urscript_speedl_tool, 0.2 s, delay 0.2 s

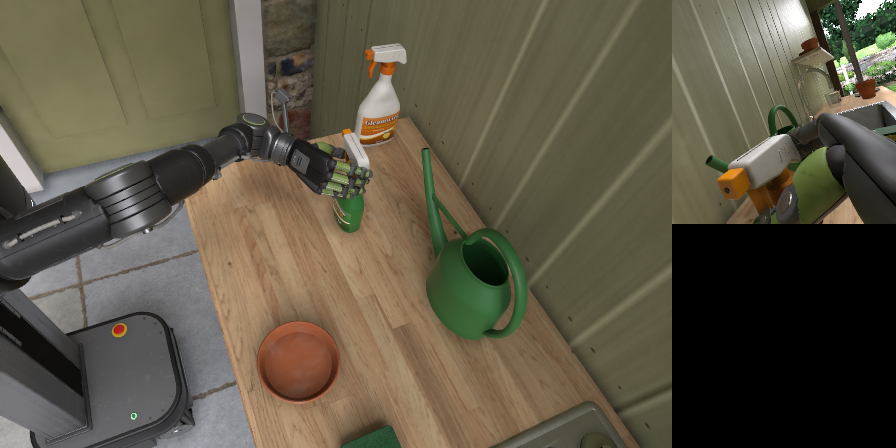R 93 671 612, 92 33 22, 32 -28 -91, 72, tips 12 0 112, 25 92 112, 6 86 114, -11 91 111, -28 88 95. Camera 1765, 6 81 58, 100 -8 0

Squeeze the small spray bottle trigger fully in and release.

speedl(in_tool([0.001, -0.002, -0.006, 0.00, 0.00, 0.00]), a=5)
rq_move(88)
set_thumb([0.004, 0.005, -0.004])
set_index([-0.002, 0.010, -0.001])
set_middle([0.000, 0.000, 0.000])
set_ring([0.000, 0.000, 0.000])
set_little([0.000, 0.000, 0.000])
